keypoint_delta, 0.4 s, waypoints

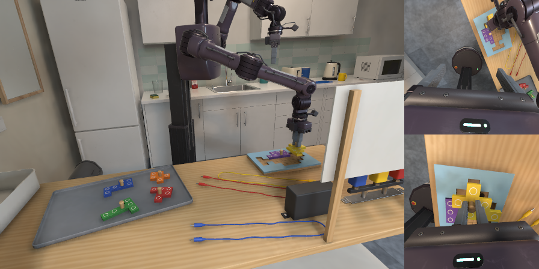R 445 448 1020, 0 100 0, 40 0 -92, 15. L 354 60 1171, 0 100 0, -31 0 -95, 110. Base. Camera 538, -2 35 94, 100 5 0

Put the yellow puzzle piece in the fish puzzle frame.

R499525498506501486494501514 L500500500500501500500500500 B500500500
